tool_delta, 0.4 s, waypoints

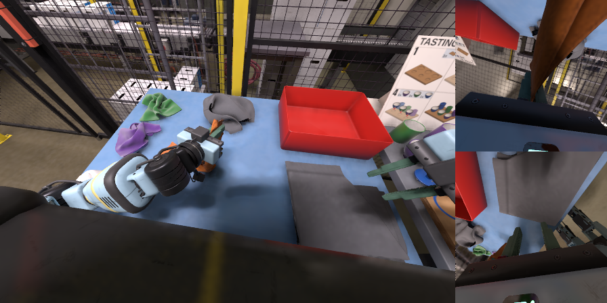R 326 297 129, -32 94 12, 30 22 -93, 39. L -25 333 324, 47 23 85, -87 1 49, 4. Base. Head 8 54. Camera 499, 0 81 58, 100 0 0

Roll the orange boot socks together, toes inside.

L531456510504514510496 B500500500 E499500
